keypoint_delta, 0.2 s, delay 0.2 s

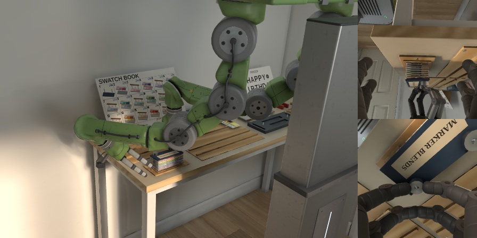R 4 661 1277, 0 100 7, -100 0 8, 13, tips 17 -15 130, 18 14 130, -18 5 129, -18 -5 129. L -127 652 1135, 57 70 43, -60 0 80, 126, tips 18 72 147, 18 -72 147, -18 -71 147, -18 71 147. Base. Camera 711, 2 39 92, 100 -4 0

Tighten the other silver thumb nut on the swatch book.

R501501501488499498514500499t501516490i497477485m500480486r500520485 L500500500t500500500i500500500m500500500r500500500
